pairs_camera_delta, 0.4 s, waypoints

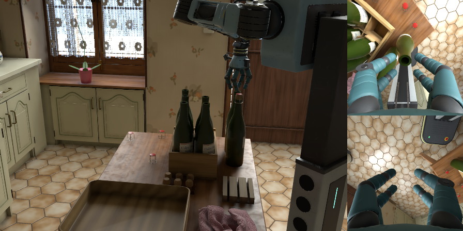R 624 -275 1756, -2 94 34, -72 22 -65, 33, tips 19 -25 131, 19 25 131, -19 25 131, -19 -25 131. L 275 -126 1574, -1 94 34, 81 -19 56, 34, tips 19 25 131, 19 -25 131, -19 -25 131, -19 25 131. Base. Camera 724, 1 -94 -34

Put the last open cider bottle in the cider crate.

R: position x=+0 y=+0 z=+0 rotation rx=+0.0 ry=+0.0 rz=-0.1 grip=-1 thumb thumb_x=+0 thumb_y=-1 thumb_z=+0 index index_x=+0 index_y=+0 index_z=+0 middle middle_x=+0 middle_y=+1 middle_z=+0 ring ring_x=+0 ring_y=+0 ring_z=+0 | L: position x=-1 y=+72 z=+28 rotation rx=+0.5 ry=+0.1 rz=-0.2 grip=+1 thumb thumb_x=+0 thumb_y=+0 thumb_z=+0 index index_x=+0 index_y=+0 index_z=+0 middle middle_x=+0 middle_y=+0 middle_z=+0 ring ring_x=+0 ring_y=+0 ring_z=-1 | base forward=+0 left=+0 turn_left=+0.0
